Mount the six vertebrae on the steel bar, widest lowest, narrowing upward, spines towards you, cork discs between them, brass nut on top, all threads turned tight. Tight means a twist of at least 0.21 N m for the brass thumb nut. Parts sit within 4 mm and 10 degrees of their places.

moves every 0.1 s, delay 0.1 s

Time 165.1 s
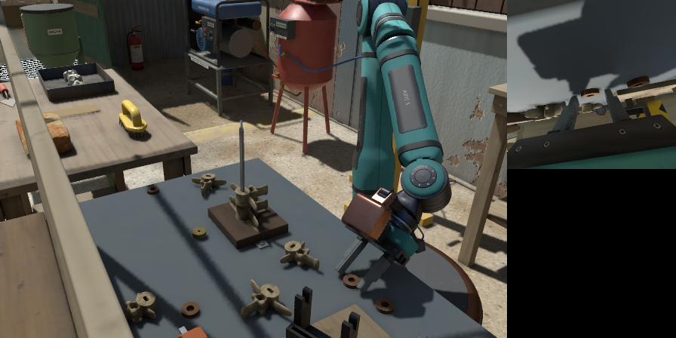C526 R546634413434563458554500416048

R501500500500500499496
hold
hold
R500499500500500500496
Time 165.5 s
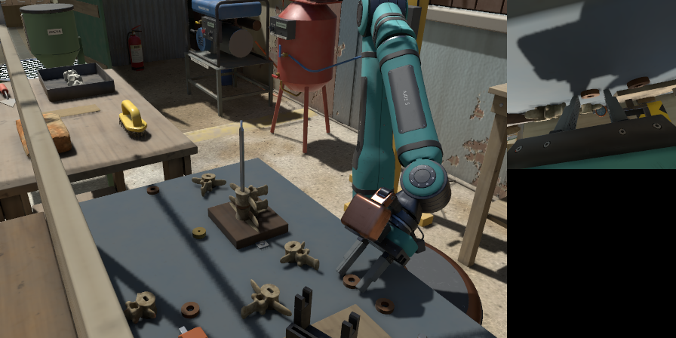C526 R546634413435563458554500416044

hold
R500499500500500501496
R501499501
R501499501500500500496
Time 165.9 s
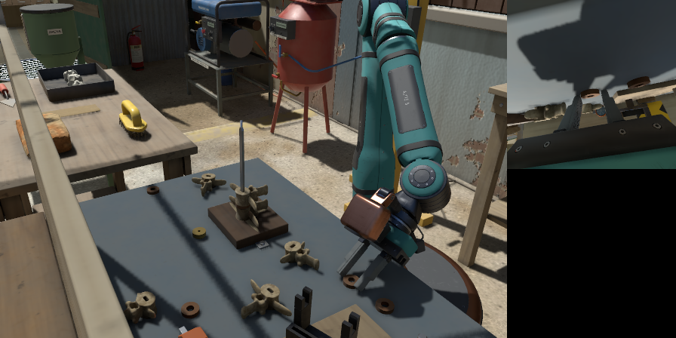C526 R545634413435563458554500416036

hold
R501499500500500500496
R501499500
R501499500500500500496
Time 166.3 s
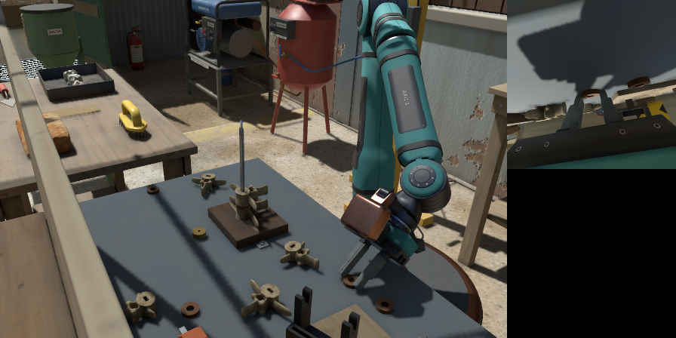C526 R546634413435563458554500416029

hold
hold
R501499500500500500496
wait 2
R500490501
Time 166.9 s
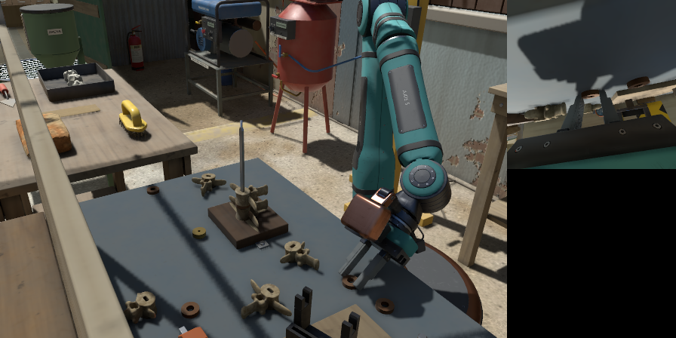C526 R546634413435563458554500416029

R499479502499499500500
R495465506499497500500
R490455511500495500500
R484448518500493501500
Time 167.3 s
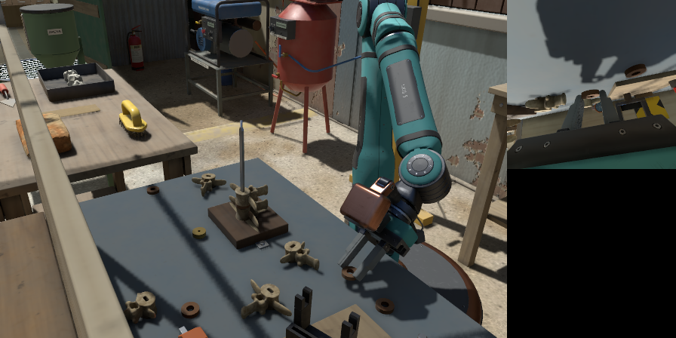C526 R544625414436564456556500417029

R479444522500492501500
R476443525499491501500
R474443526499491501500
R472445528500490501500
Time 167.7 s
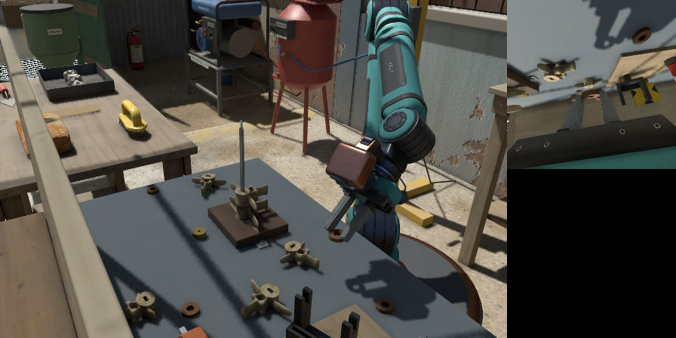C526 R536608422441563450564499423029

R471447528500490501500
R472451528500490501500
R473455527500491501500
R473459526500492501500
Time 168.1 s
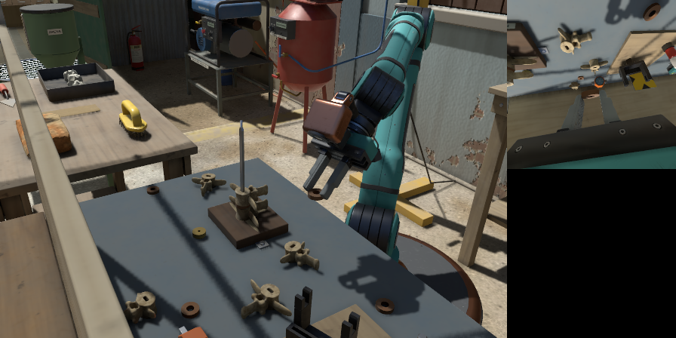C526 R527592431447563444572499431029

R473462525500492501500
R473464525500492501500
R473466524500492501500
R473467525500492501500
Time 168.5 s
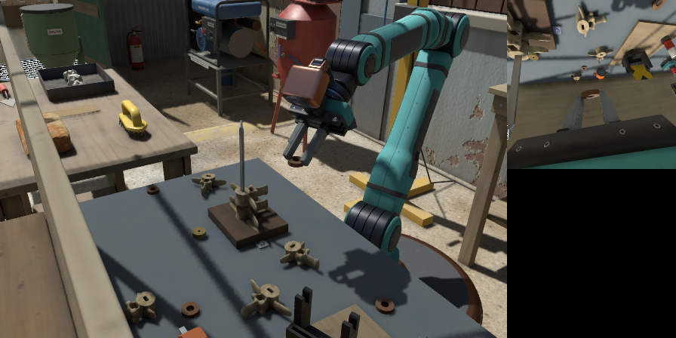C526 R518580439452563439578499438029

R473469526500493501500
R472471527500493501500
R470473528500493501500
R467475530500493501500
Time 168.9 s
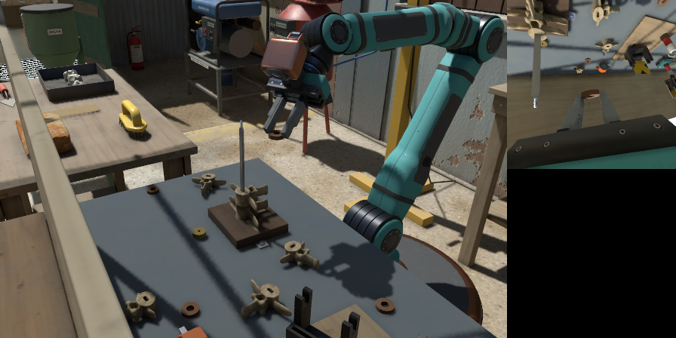C526 R509570447457563435583500444029

R467480530500493500500
R469486529500494500500
R473493526500495500500
R477501522
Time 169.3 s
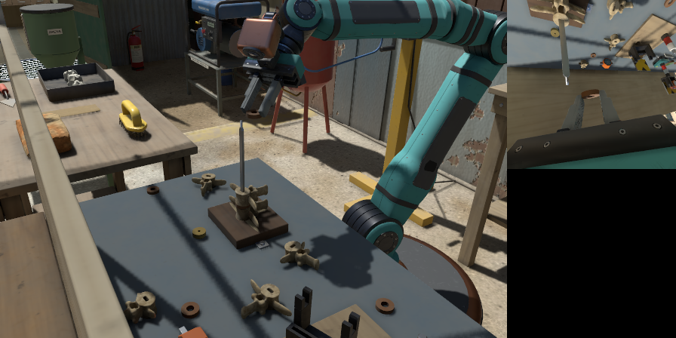C526 R498565457462563432587500450029

R483506516500498500500
R490510509
R496510504
hold
